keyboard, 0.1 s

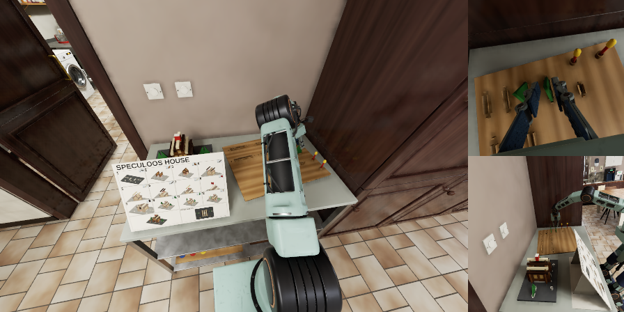R 392 598 713, 47 87 16, 32 0 -95, 27. Base. Camera 694, 0 70 72, 100 0 0

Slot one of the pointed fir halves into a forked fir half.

> x27
